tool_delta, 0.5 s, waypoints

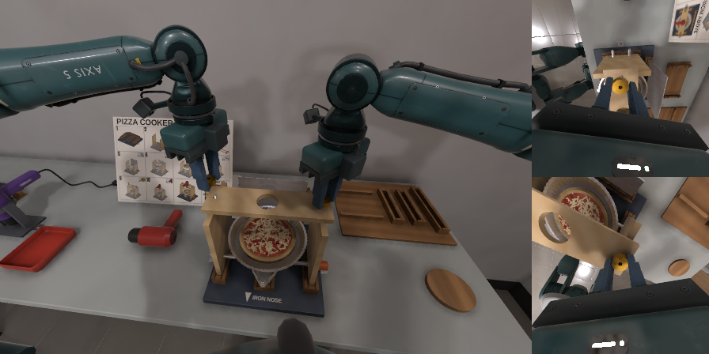R 113 276 289, 0 100 0, 83 0 56, 25. L -110 247 312, 0 100 -1, 39 1 92, 27. Base. Camera 1297, 0 61 79, 100 0 0

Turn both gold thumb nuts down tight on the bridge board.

R500500500500500500492 L498504502499500500491 B500500500
